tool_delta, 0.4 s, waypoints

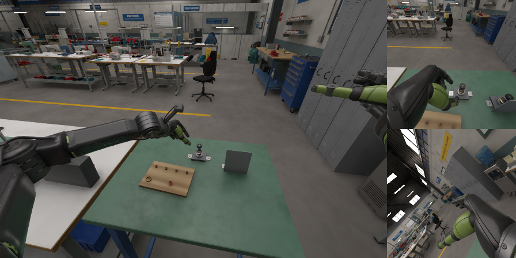R 292 89 306, -32 -2 95, 94 -11 32, 96, tips 15 -12 123, 21 106 124, 4 106 125, -13 107 122, -28 104 102. L -25 389 526, 59 80 10, 15 2 -99, 22, tips 15 -21 124, 15 -73 126, 6 -43 74, -10 -40 66, -22 -39 59. Base. Camera 538, 0 54 84, 100 0 0

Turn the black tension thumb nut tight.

R500500500 L497503495501505496499t500500500i500500500m500500500l500500499 B500500500
